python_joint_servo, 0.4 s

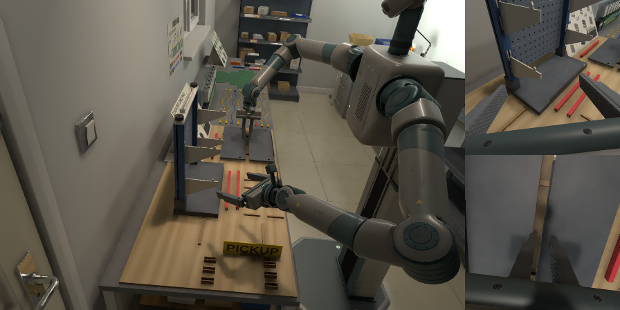R joints 86 62 -123 105 -103 56 -43, 504 -422 64, 0 0 -100, 100 1 0, 24. L joints 33 72 -66 125 27 -9 -138, 542 217 217, 61 -69 -39, -70 -70 13, 128. Torso joints 779. Base. Camera 550 1064 861, 1 -85 -53, -100 -6 7
right.servo_j([1.498, 1.080, -2.141, 1.834, -1.796, 0.972, -0.750])
right.gripper.move(0.024)
left.servo_j([0.582, 1.251, -1.156, 2.178, 0.469, -0.159, -2.416])
left.gripper.move(0.128)
torso.move(0.779)
base.move(0.000, 0.000, 0.000)

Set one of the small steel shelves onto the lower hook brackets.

right.servo_j([1.452, 1.063, -2.142, 1.803, -1.823, 0.929, -0.742])
left.servo_j([0.582, 1.252, -1.156, 2.178, 0.469, -0.158, -2.415])
